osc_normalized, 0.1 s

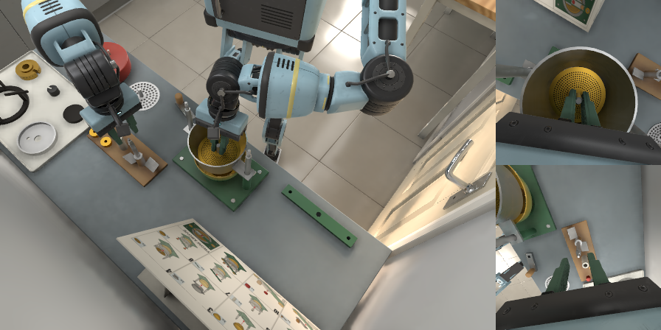R 524 -170 174, 0 0 -100, 90 -43 0, 35. L 459 36 119, 26 -2 -97, -11 -99 0, 11. Base. Camera 832 217 884, -42 -11 -90, -32 95 3

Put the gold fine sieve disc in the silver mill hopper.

[0.000, 0.000, 0.000, 0.000, 0.000, 0.000, 0.37, 0.001, 0.001, -0.010, 0.000, 0.000, 0.000, 1.00, 0.000, 0.000, 0.000]
